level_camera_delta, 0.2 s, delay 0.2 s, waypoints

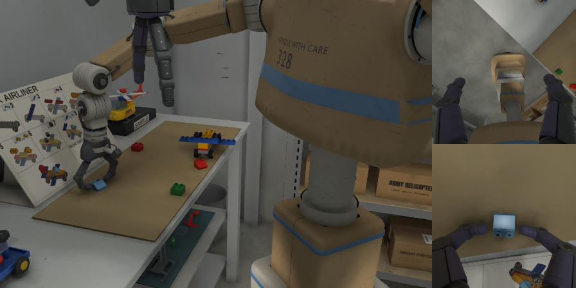R -329 512 992, -9 99 6, -55 0 -83, 46, tips 0 -32 130, 0 31 131. L -93 131 570, 0 100 0, -42 0 91, 126, tips 0 75 146, 0 -74 147. Base. Camera 1326, 0 36 93, 100 0 0

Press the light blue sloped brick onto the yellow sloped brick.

R500507500500500500501t500500500i500501500 L500500500500500500500 B501501500
